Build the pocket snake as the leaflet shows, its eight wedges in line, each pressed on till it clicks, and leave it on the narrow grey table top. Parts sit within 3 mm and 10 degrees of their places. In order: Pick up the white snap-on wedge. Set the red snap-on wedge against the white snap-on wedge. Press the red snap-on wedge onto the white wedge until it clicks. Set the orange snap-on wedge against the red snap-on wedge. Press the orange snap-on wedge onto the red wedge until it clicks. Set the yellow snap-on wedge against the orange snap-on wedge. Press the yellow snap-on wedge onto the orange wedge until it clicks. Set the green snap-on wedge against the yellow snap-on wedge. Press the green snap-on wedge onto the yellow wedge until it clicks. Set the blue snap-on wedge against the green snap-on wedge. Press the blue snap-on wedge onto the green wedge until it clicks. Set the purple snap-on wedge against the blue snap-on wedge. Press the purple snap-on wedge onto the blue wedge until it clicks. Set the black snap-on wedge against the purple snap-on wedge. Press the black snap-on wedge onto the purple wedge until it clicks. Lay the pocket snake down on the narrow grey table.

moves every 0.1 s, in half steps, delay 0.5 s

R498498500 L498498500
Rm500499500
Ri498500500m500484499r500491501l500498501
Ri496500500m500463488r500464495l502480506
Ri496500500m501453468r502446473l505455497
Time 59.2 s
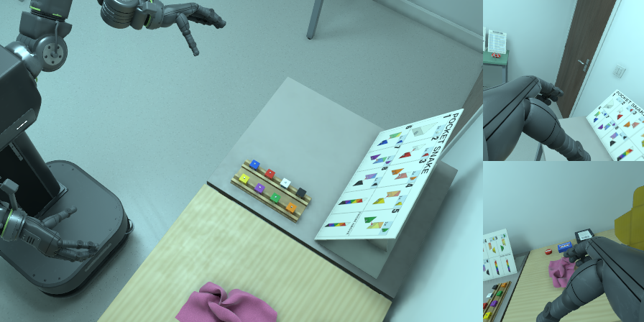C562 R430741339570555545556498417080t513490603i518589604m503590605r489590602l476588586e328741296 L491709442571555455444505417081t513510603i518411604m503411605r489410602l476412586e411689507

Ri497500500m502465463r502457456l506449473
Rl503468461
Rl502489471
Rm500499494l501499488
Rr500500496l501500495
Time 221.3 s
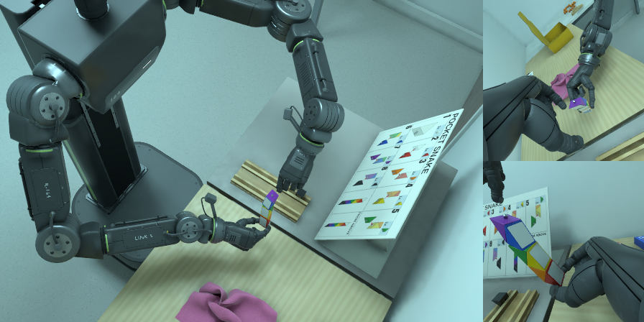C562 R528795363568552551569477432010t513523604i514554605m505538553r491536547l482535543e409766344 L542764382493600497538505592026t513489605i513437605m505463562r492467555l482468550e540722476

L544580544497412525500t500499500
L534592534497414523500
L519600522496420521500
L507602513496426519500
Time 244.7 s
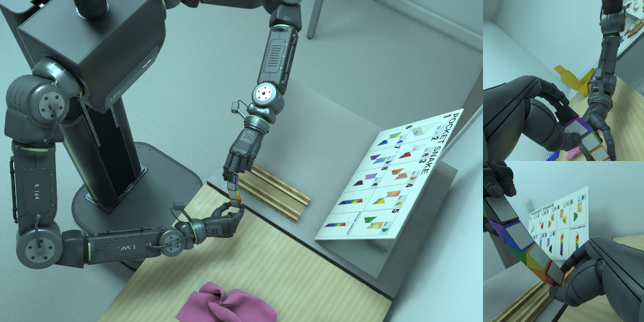C562 R511795376546542579589472463010t513523604i513554605m505538553r491536547l482535543e402760338 L508769386482580443540559570042t512488604i520433605m505433605r492466555l482467550e537729497

Lt500497500
Lt500497500
Lt500496500i500506500m500505500
Lt500496500m500505500
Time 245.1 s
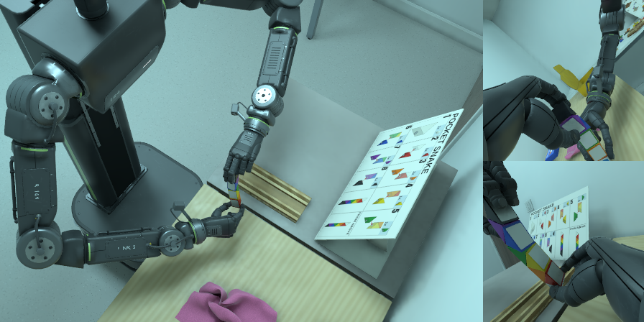C562 R511795376546542579589472463010t513523604i513554605m505538553r491536547l482535543e402760338 L508770386482580443541559570029t512483604i520440606m505442605r492466555l482467550e537730497

Lt500496500i500506500m500505500
Lt500499501i500506500m500505500
Lt500498499i500503499m500502499
Lt501487496i499506497m500505497r500500499l501500499
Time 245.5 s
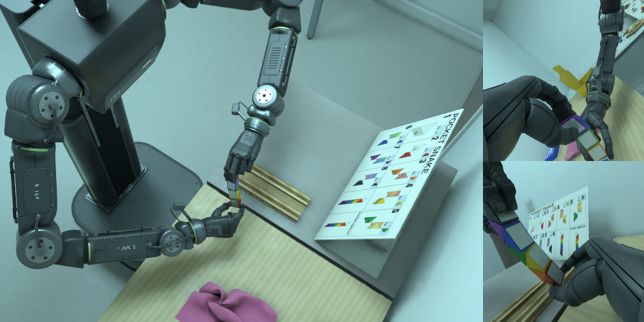C562 R511795376546542579589472463010t513523604i513554605m505538553r491536547l482535543e402760338 L508770386482580443541559570023t512480604i520444606m505444605r492466555l482467550e537730497

Lt503475491i498510495m499508495r500500497l501500498
Lt504469487i497514494m499512494
Lt503471488m499513494l500500498
Rt503514496 L498498500i497515494r500500498l500500498
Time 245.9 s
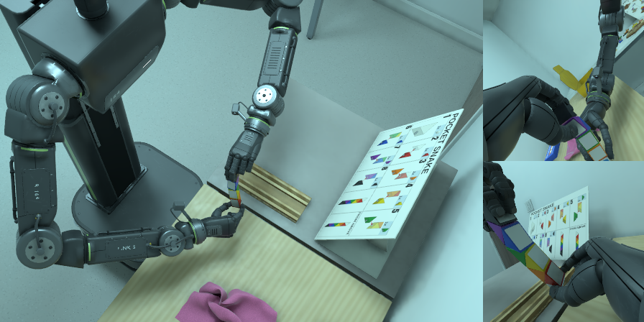C562 R511796376546542579589472463010t512523604i513554605m505538553r491536547l482535543e402761338 L508770386482580443541559570016t512479605i520450606m505450606r492466555l482467550e537730497

Lm499514493r500500498
Lr500500498l500500498
Lm500514493r500500498
Lr500500498l500499498
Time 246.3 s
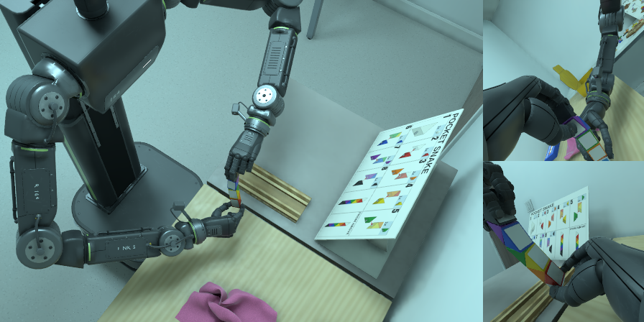C562 R511795376546542579589472463010t512523604i513554605m505538553r491536547l482535543e402760338 L508770386482580444541558570012t513475604i520450605m505450605r492466553l482467548e537729497

Lr500500498
Lr500499498l500499498
hold
Ll500499499
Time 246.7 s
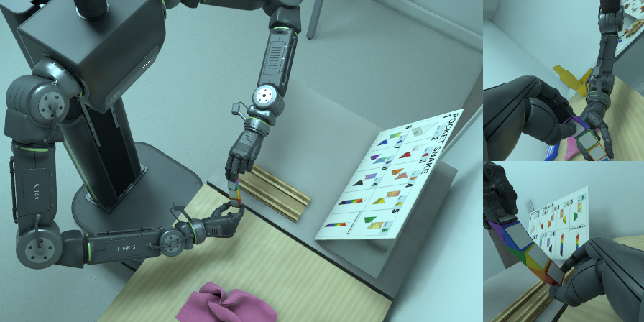C562 R511795376546542579589472463010t513523604i513554605m505538553r491536547l482535543e402760338 L508770386482581444541558570012t512475604i519450605m502450605r492466551l482467546e537729497

Lr499499499
hold
Lr500499499
hold
Lr500499500
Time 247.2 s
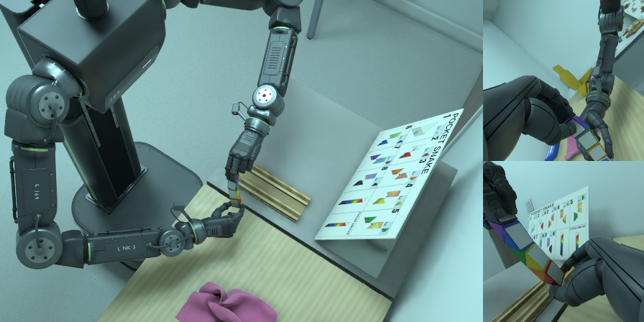C562 R511795376546542579589472463010t513523604i513554605m505538553r491536547l482535543e402760338 L508770386482581444541558570012t512475604i519450605m504450605r492464547l482465543e537729497

hold
hold
hold
hold
Lt503472488
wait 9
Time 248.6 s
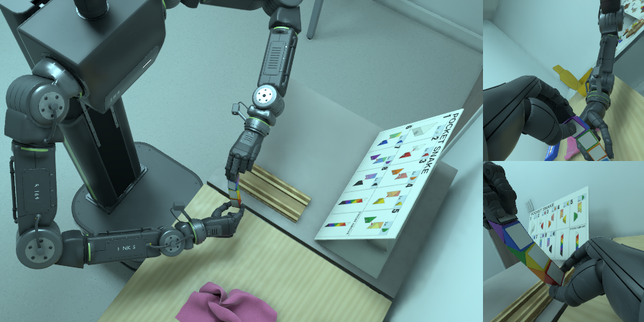C562 R511795376546542579589472463010t513523604i513554605m505538553r491536547l482535543e402760338 L508770386482581444541558570012t512475604i519450605m504450605r492464547l482465543e537729497

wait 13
Lt501485495i499508497m501507496
Lt500499500i500501500m500501500
L498498500498498500500t500501500i500499500m500499500
Lt500501500i500498500m499499500
Lt500501500i500498500m499498500
Lt500502500i500498500m500498500
L498496502t501508500i500491500m500490500r500502502l500502502
L499486506t501510500i500490500m501490500r500503503l500501502
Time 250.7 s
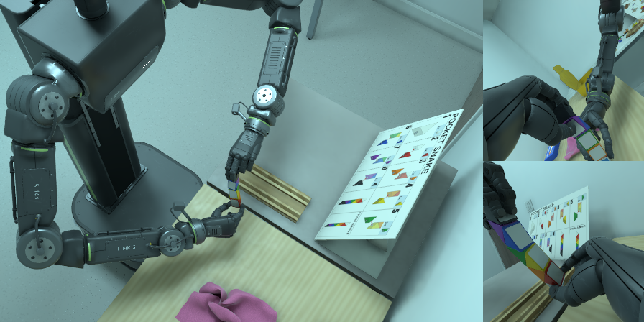C562 R511795376546542579589472463010t513523604i513554605m505538553r491536547l482535543e402760338 L508770386482580444541558570015t511476604i519449606m504449605r492464547l482465543e537729497

L501474514t501506500r500501505l500502505
L504462526i501496500m501497500r500500504l500500503
L506460529r500500503
L506466527r500501502l501500501
